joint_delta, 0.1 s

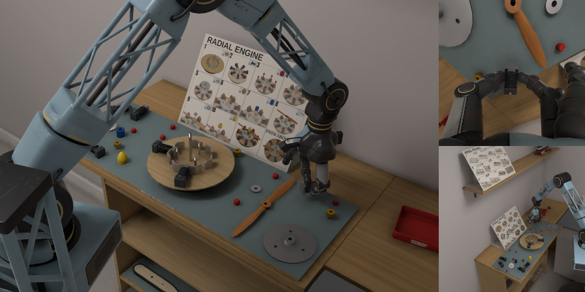R joints 42 39 -2 100 1 41 -77, 553 -470 962, 0 0 -100, 84 54 0, 21, tips 0 -24 175, 30 107 170, 0 20 178, -30 107 170. Torso joints 560. Base. Camera -526 -553 1844, 77 24 -59, 31 -95 1

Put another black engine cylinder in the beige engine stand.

R500489500497499515501485t500513495i500492505m500481492r500493504 B500500500
